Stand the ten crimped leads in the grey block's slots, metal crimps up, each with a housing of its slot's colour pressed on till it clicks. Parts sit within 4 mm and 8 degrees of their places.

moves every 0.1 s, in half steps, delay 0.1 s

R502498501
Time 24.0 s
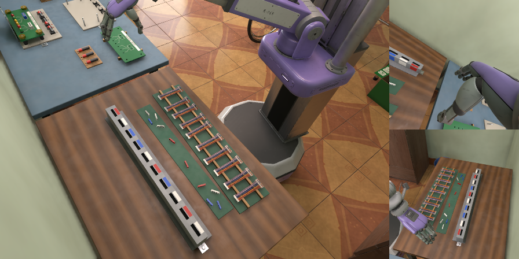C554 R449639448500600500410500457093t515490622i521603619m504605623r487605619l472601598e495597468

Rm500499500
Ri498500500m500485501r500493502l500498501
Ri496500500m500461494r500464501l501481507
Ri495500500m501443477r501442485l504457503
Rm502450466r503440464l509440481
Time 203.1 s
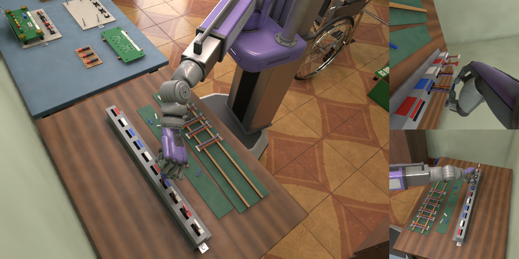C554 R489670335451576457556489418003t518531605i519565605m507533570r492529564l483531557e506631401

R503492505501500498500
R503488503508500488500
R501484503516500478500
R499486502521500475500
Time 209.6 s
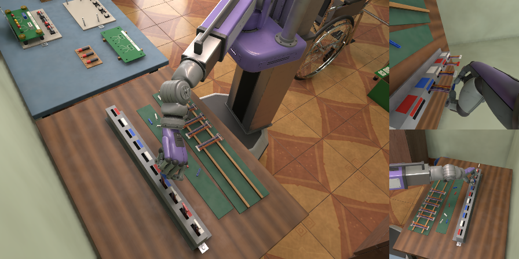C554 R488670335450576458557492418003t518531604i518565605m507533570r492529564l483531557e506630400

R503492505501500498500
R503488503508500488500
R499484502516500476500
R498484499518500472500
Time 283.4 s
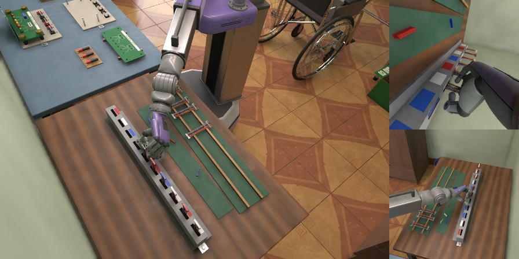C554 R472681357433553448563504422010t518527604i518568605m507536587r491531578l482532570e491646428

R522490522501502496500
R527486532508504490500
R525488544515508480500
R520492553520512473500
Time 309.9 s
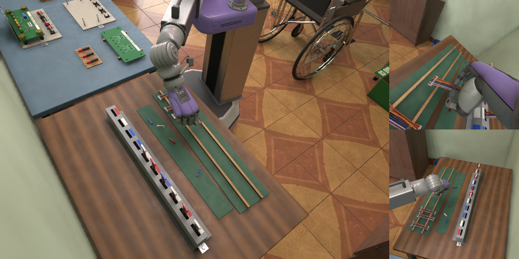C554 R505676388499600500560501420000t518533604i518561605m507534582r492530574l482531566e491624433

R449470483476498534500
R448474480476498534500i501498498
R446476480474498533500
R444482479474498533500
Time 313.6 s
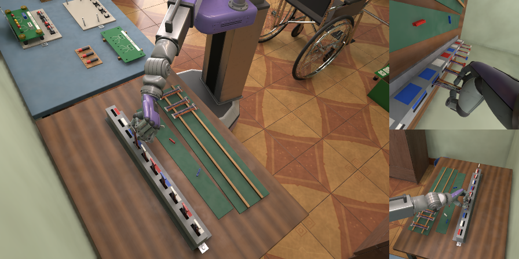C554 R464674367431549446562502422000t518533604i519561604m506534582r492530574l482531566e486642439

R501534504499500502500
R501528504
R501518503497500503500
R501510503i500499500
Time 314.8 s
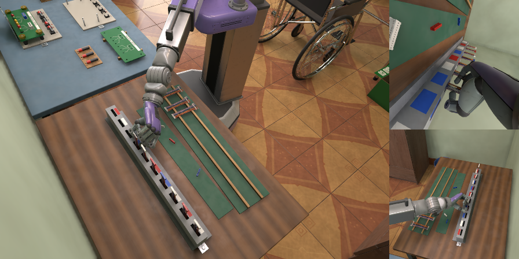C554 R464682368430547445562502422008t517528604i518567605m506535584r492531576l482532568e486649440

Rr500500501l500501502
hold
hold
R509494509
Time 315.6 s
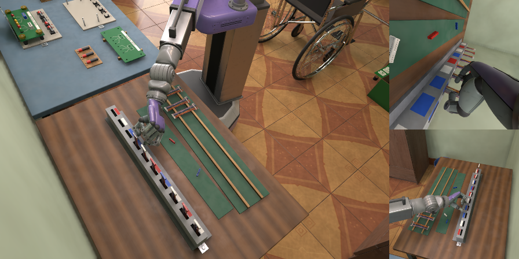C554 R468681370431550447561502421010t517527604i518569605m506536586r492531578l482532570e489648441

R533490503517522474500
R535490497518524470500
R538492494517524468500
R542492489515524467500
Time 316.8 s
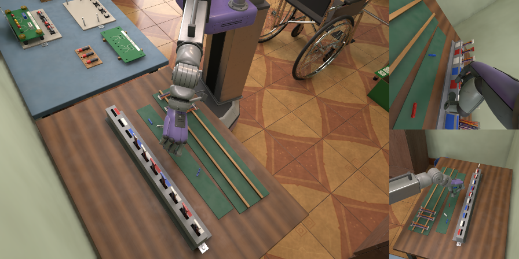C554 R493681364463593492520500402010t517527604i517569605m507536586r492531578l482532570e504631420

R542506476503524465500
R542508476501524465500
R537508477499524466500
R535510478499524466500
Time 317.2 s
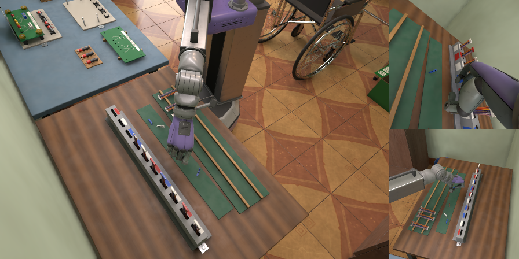C554 R502683359485599498504499400010t517527604i517569605m507536586r492531578l482532570e506631414

R534510480497524465500
R532512481495524465500
R528514484492524466500
R524516485492524466500
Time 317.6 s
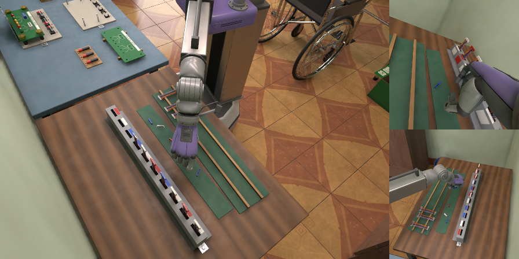C554 R509686355508600497487498401010t517527604i517569605m507536586r492531578l482532570e507634410

R521516488492524468500
R516518491490524467500
R513518494487524468500
R508518496487526468500
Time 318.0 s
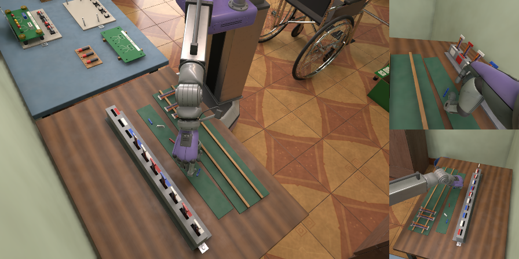C554 R514689352528595488471497404010t517527604i517569605m507536586r492531578l482532570e506639410

R504518501487524470500
R501512503492516480500
R499504502
hold
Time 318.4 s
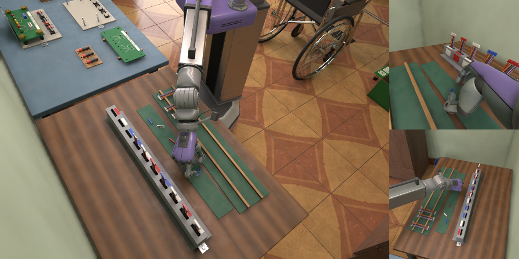C554 R515692351541588478458496409010t517527604i517569605m507536586r492531578l482532570e505646414

hold
hold
R499498502498500499500
hold
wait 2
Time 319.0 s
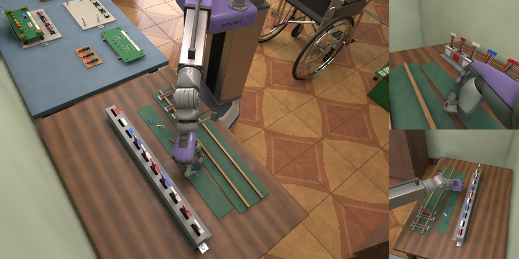C554 R515692351541588477458496409010t517527604i517569605m507536586r492531578l482532570e505647414

R504504501500492500500
R504510499500484500500
R504516501500486500500
R501516503500492500500
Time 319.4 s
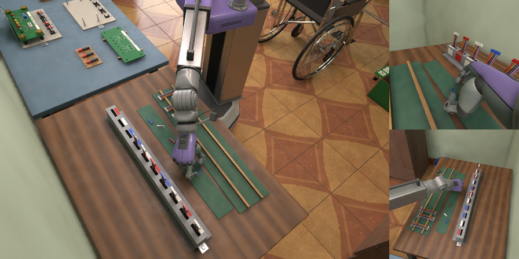C554 R516694351542588480464496407010t517527604i517569605m507536586r492531578l482532570e504648413

R501514503
R500512500
R499510502
R499506502
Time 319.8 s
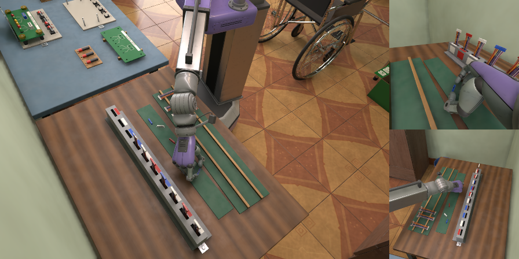C554 R516697351543588480465496406010t517527604i517569605m507536586r492531578l482532570e503650413

hold
hold
Rt500503500i500497500
Rt500505500i501495499
Rt500501500i500499500
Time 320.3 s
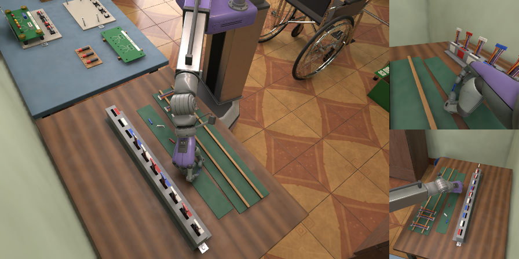C554 R516698351543588480465496406008t517528604i518567605m507536586r492531578l482532570e503651413

Rt500502499i500497499m500499498r500500497l500500498
Rt500502499m500498496r500499496l501499496
Rm500498496r500499496
Rt500499501i500499500m500501503r499500502l500500503
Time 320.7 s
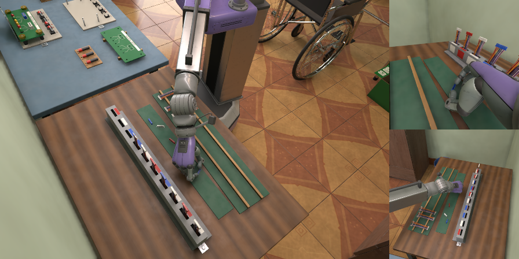C554 R516698351543588480465496406002t517532603i518564604m507535583r492531575l482532567e503651413

Rt500499501m500502504l500501504
Rt500502500i500497499m500501501r499500500l500501501
Rt500501500i500500501m500501501r500501500l500501501
Ri500501500
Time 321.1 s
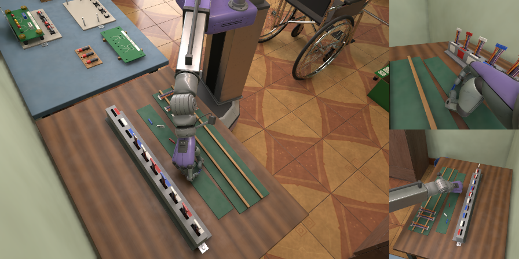C554 R516698351543588480465496406002t517532604i518562604m507536586r491531577l482532569e503651413

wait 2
R499494502t500498500i500502500
R499488502t500494501i499505501
R499472502
R499458502t500497500
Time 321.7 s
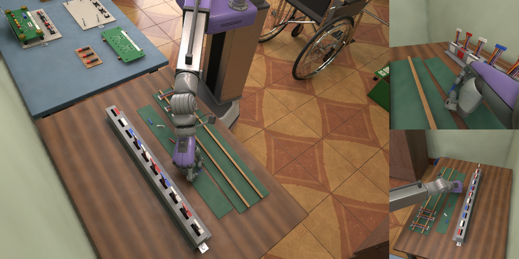C554 R516697351543588480465496406006t517530604i518566605m507536587r491532578l482532570e503651413

R499464502
hold
hold
hold
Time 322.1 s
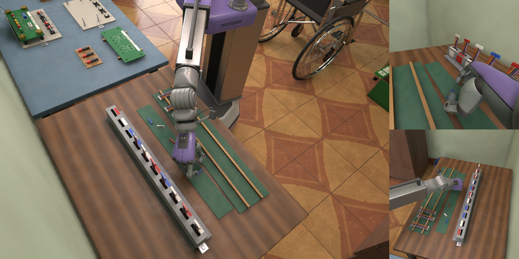C554 R516691351543588480465496406010t517527604i517569605m507536587r491532578l482532570e503646413

hold
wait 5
R504496501506508513500
R506494502511516525500
R508492503514520534500
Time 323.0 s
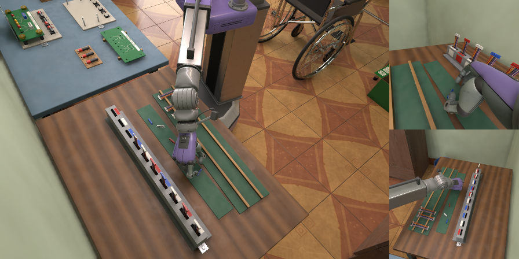C554 R516692351538590481463497407010t517527604i517569605m507536587r491532578l482532570e504645413

R506494502514522534500
R506498500516522535500
R506502500516522533500
R506502500518522534500
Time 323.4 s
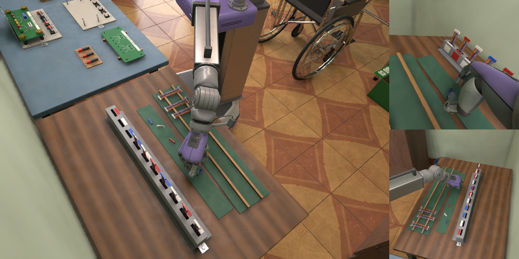C554 R516692351515598487451496413010t517527604i517569605m507536587r491532578l482532570e517641410

R504502499519520532500
R504500499514514522500
hold
hold
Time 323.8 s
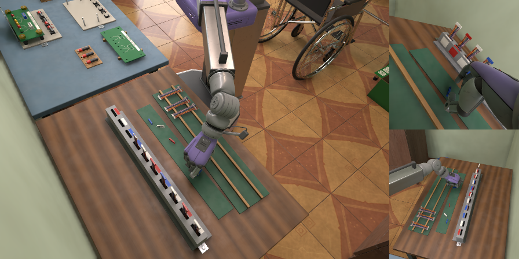C554 R517692351498600496442496418010t517527604i517569605m507536587r491532578l482532570e529640404

hold
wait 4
R499510502
R499520502500502500500
R499526502
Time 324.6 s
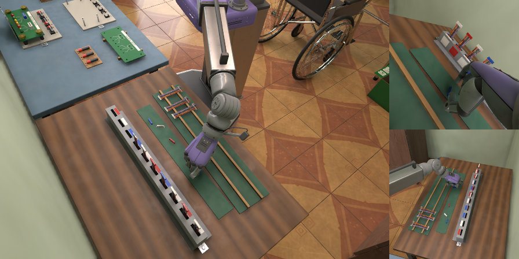C554 R517694351497600497442496419010t517527604i517569605m507536587r491532578l482532570e529641403

R499522502
R499514502
R499506502
hold
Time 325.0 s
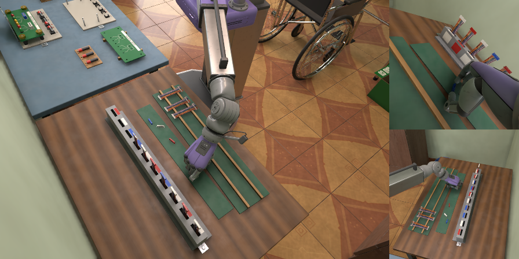C554 R517698351497600497441496419010t517527604i517569605m507536587r491532578l482532570e530645403

Rt500502500i500498500
Rt500505500i501495499
Rt500503499i500497499m500499499r500499499l501500500
Rt500499500i500499500m499500500r500499500l501500501
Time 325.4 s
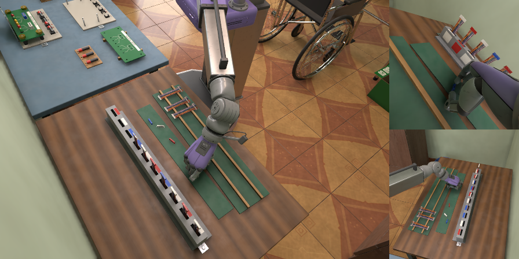C554 R517698351497600497441496419006t517530604i518566605m507536587r491532578l482532570e530645403

Rt500499500i500499500l501500500
Rt500501499i500497499m500499497r500499496l501499498
Rt500503499i500496499m501498496l501499496
Rm501498496r500499496
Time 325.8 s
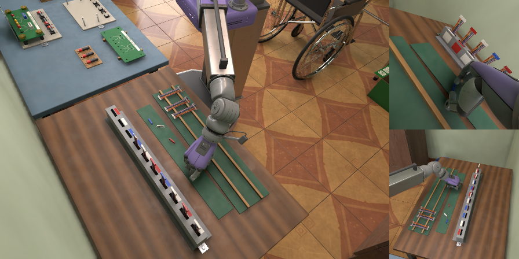C554 R517698351497600497441496419006t517529604i518565605m506536586r491531578l482532569e530645403

R499496502m500498496r500499496l501499496
Rm500498496r500499496
Ri501496498m500499496r500499496l501500497
Rm500500497r500499496
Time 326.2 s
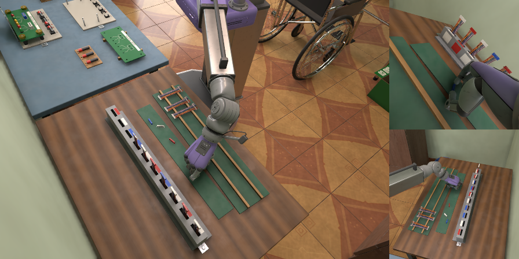C554 R517698352497600497441496419004t517530604i518565605m507533579r492529572l483531563e530645403

hold
Rm500500497r500500497l501500499
R499496502t500505498i501494497m500500497r500500497l501500499
R499492502t500506497i501493496m500499496r500500496l501500498
R499484502503496503500t500507497i501492496m500499496r500500496l501500497
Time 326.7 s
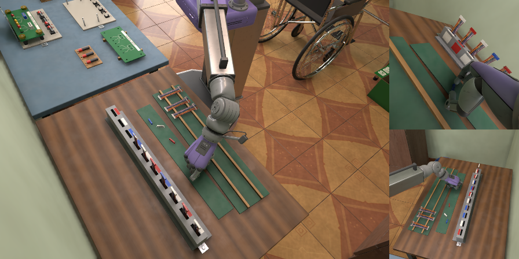C554 R517697352497600497441496419004t518530604i518565605m507533576r492529569l483531561e530645403

R500474500507492511500m500500496r500500496
R497468501513486519500r500500496l500500498
R497470503516482527500
R494474504517478531500
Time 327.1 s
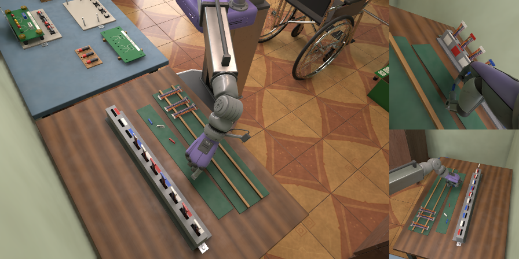C554 R516693352489599502447496415004t517530604i518565605m507533571r492529565l483531557e531641402

R496478505517478531500
R496484507516478533500
R494490506516478533500
R491496508514478534500
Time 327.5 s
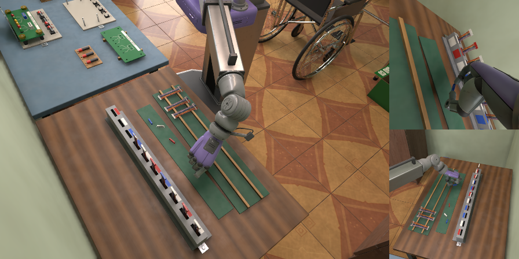C554 R515689353467594510461496408004t517530604i518565605m507533571r492529564l483531557e535639400

R491498508512478534500
R493502508510478533500
R493506508509478535500
R495512509508480534500
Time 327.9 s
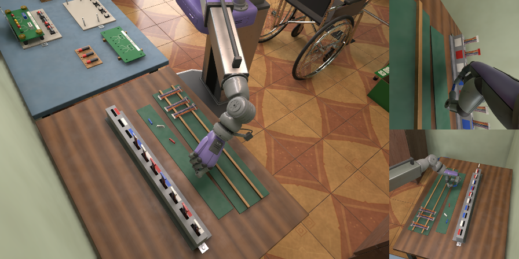C554 R512689354446583511476496403004t517530604i518565605m507533571r492529564l483531557e539642401

R495518509507478536500
R497520508505478535500
R497524508505478535500
R501520504503484528500
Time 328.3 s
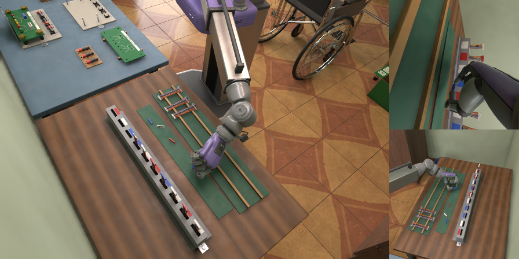C554 R511692355426567505491497400004t517530604i518565605m507533571r492529564l483531557e543650405

hold
R499502502
hold
hold
hold
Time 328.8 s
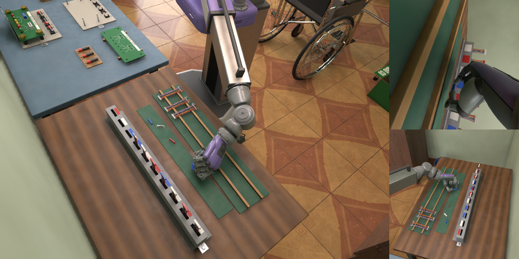C554 R511694355420560501496497400004t517530604i518565605m507533571r492529564l483531557e545656407

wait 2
R499506502500498500500
R497512501
R497514501
R497510501
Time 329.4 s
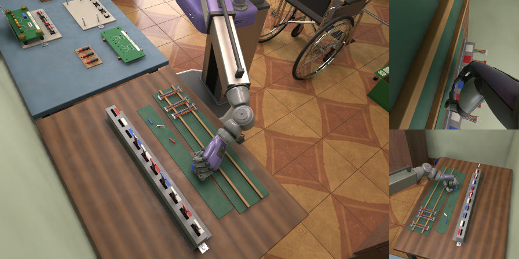C554 R510696355420560501497498400004t517530604i518565605m507533571r492529564l483531557e545657407

R499504502
hold
hold
Rt500505497i501494497m500500499
R499500502t500504498i501495498m500499500
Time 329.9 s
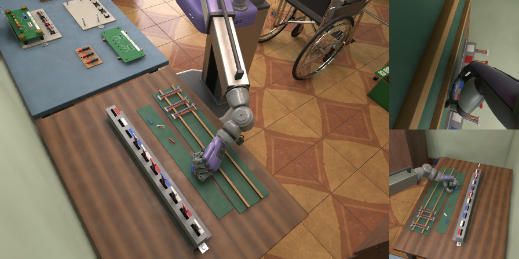C554 R510697355420560501497498400004t517530604i518565605m507533571r492529564l483531557e545658407

Rt500503498i501496498m500500502r499501500l501500502
Rt500502499i500497499r500501501
Rt500501500i500499500m500501500r500501500l500500501
Rt500499500i500501500m500500498r500499499l500500499
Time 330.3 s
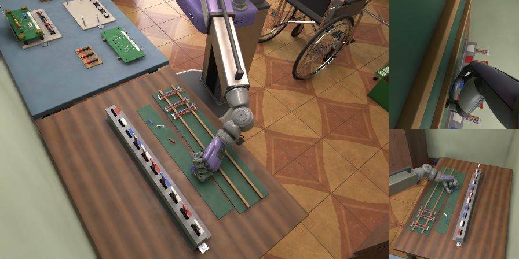C554 R510697355420560501497498400004t517530604i518565605m507533572r492529566l483531558e545659407

R500498500
Rt500498500i500502500m500500501r500499500l501500500
Rt500498500i500502500m500501508r500500503l500500506
R499498502m500501511r499503507l500500505
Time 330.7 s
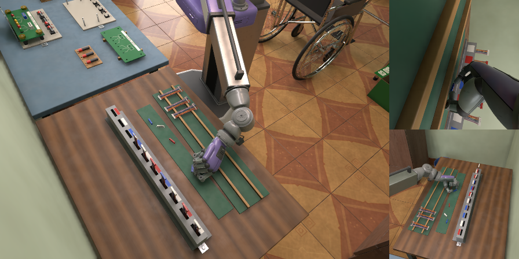C554 R511697355420560501497498400005t517529604i518566605m507533570r492528565l482531557e545659407

Rm499502511r499502508l500501509
Rm499503508r499500506l500501505
Rm500501503r500500505
R501496503m500501503r500501503l500501502
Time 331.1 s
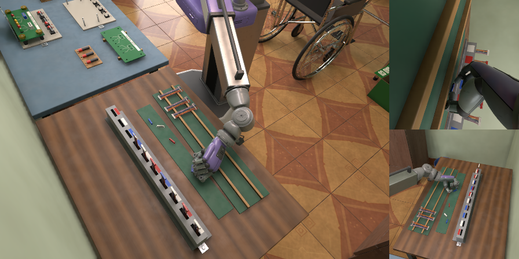C554 R511697355420560501497498400009t517527604i518568605m506535584r491530574l482531566e545659407

R506494502r500501503l500501505
R510488501m500501502r500501502
R510472501
R508460501
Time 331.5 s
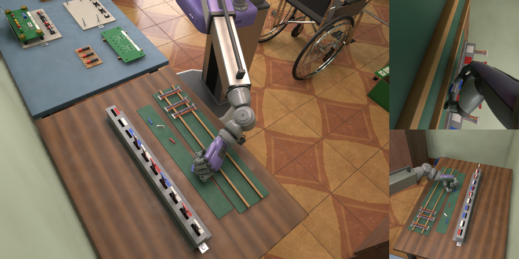C554 R512696355420560501497498400009t517527604i518568605m506536586r491531578l482532570e546658407

R506466502
hold
hold
hold
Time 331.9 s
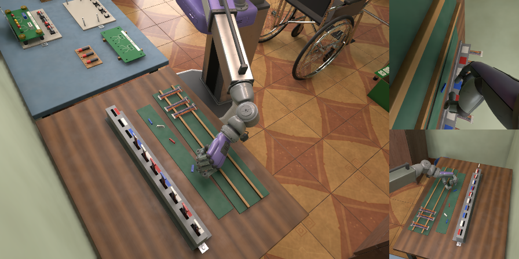C554 R513691355420560501497498400009t517527604i518568605m506536586r491531578l482532570e547653407

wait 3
R497484501498502487500t500499500i500501500
R496472501497502476500
R494466500497502465500
R494470500497500459500
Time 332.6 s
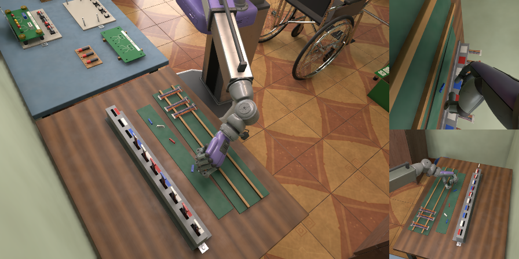C554 R513690355423564501496497400010t517527604i518568605m506536586r491531578l482532570e545649408

R493476502496502454500
R491480501496502456500
R491486501498502457500
R492488499496500456500
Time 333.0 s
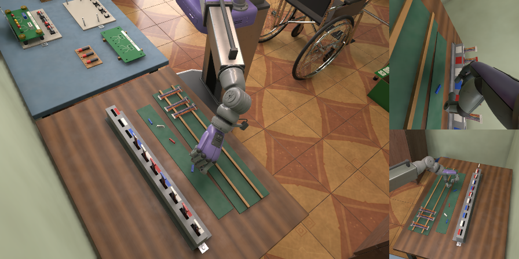C554 R512685355445584500494496400011t518527604i518569605m506536586r491531578l482532570e535639408

R491492501496502456500
R489494501496502456500
R489498501496502454500
R489502501496502456500
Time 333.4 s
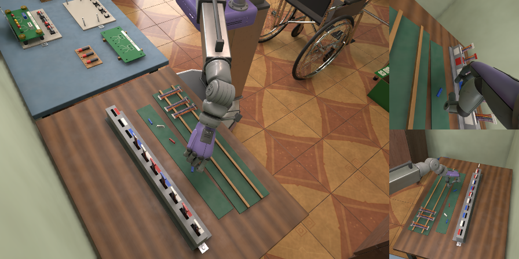C554 R512684355471596498492496400011t518527604i518569605m506536586r491531578l482532570e524634409

R489506501496502456500
R491510501496500456500
R489512501494502454500
R491516501496502456500
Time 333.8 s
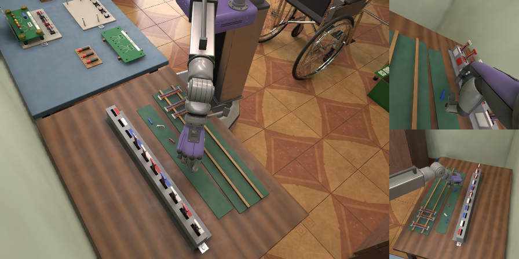C554 R511686354500600496490496401011t518527604i518569605m506536586r491531578l482532570e511635410

R491518501496502456500
R493522502496502456500
R492526504494502456500
R493526502494502460500
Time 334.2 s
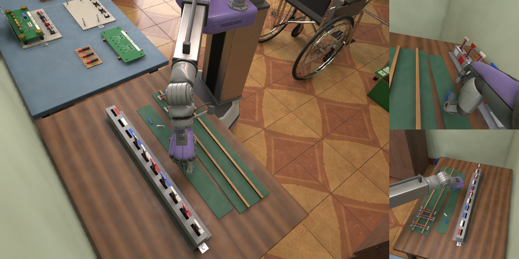C554 R511689354528596493488496401011t518527604i518569605m506536586r491531578l482532570e499640411

R495516503496500473500
R499504502
hold
hold
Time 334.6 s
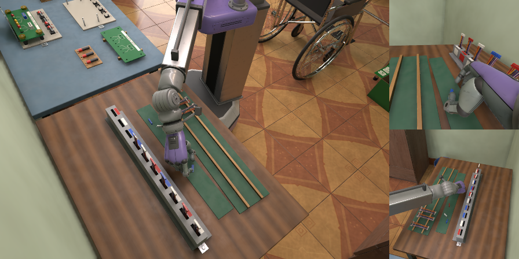C554 R510693354546588490486496401011t518527604i518569605m506536586r491531578l482532570e492647412

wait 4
R503504503500498500500
R504510506
R504516506500498500500
R501516504500498500500
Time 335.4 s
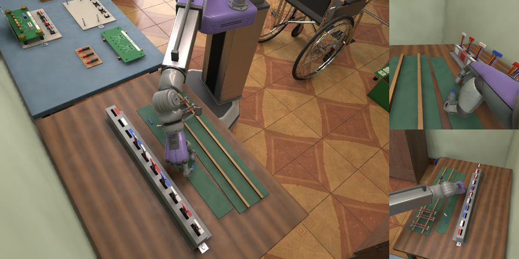C554 R511694355546588491487496401011t518527604i518569605m506536586r491531578l482532570e492648412

R499516502
R499514502
R499510502
R499506502
